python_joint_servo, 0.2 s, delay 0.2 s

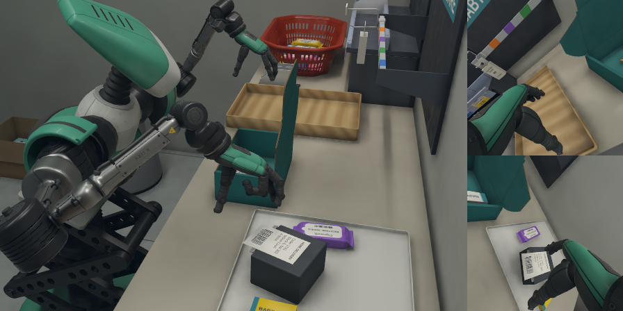R joints 132 74 -78 119 91 -81 16, 529 -251 947, 9 -15 -99, 88 47 1, 96, tips 15 -12 123, 24 105 124, 7 106 125, -10 40 66, -21 39 59. L joints 13 69 63 126 87 -110 18, 400 421 953, 0 0 -100, -100 0 0, 96, tips 15 12 123, 21 -106 124, 4 -106 125, -13 -107 122, -28 -104 102. Torso joints 71. Base. Camera 699 -1048 1521, -21 84 -50, 97 24 0
right.servo_j([2.312, 1.299, -1.359, 2.085, 1.580, -1.419, 0.277])
right.gripper.move(0.096)
right.move_thumb(0.015, -0.012, 0.123)
right.move_index(0.024, 0.105, 0.124)
right.move_middle(0.007, 0.106, 0.125)
right.move_ring(-0.010, 0.040, 0.066)
right.move_little(-0.021, 0.039, 0.059)
left.servo_j([0.220, 1.213, 1.107, 2.194, 1.517, -1.914, 0.316])
left.gripper.move(0.096)
left.move_thumb(0.015, 0.012, 0.123)
left.move_index(0.021, -0.106, 0.124)
left.move_middle(0.004, -0.106, 0.125)
left.move_ring(-0.013, -0.107, 0.122)
left.move_little(-0.028, -0.104, 0.102)
torso.move(0.071)
base.move(0.000, 0.000, 0.000)

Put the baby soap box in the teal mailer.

right.servo_j([2.240, 1.320, -1.396, 1.956, 1.382, -1.431, 0.398])
right.move_thumb(0.015, -0.011, 0.124)
right.move_index(0.024, 0.105, 0.125)
right.move_ring(-0.010, 0.040, 0.065)
left.servo_j([0.220, 1.214, 1.107, 2.194, 1.517, -1.914, 0.317])
